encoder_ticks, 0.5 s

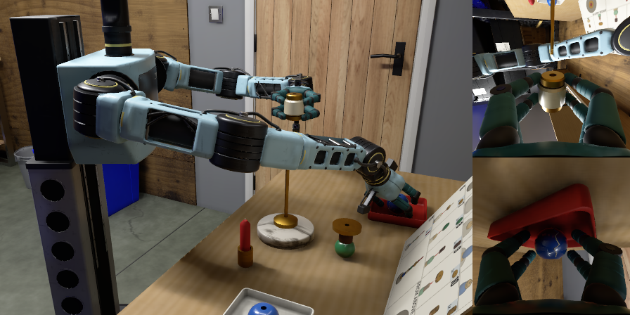R joints 82 22 -99 54 98 -31 -100, 721 -82 33, 56 44 -71, -62 79 0, 60, tips 18 -39 131, 19 38 131, -19 34 131, -19 -34 131. L joints 72 34 -73 91 -21 48 9, 459 -81 267, -21 -98 0, 98 -21 0, 30, tips 19 25 130, 19 -21 130, -19 -26 130, -19 27 130. Torso joints 579. Base. Camera 339 -1013 495, -1 94 -35, 100 1 -1
2979,2300,922,2666,3164,1698,907,60,18,-39,131,19,38,131,-19,34,131,-19,-34,131,2869,2431,1215,3086,1812,2595,2149,30,19,25,130,19,-21,130,-19,-26,130,-19,27,130,579,0,0,2048

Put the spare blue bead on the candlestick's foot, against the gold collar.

3129,2535,856,2995,3106,1661,1052,52,19,-34,131,19,34,131,-19,34,131,-19,-34,131,2871,2431,1215,3087,1812,2594,2151,15,19,16,128,19,-6,125,-19,-5,123,-19,4,123,578,0,0,2048
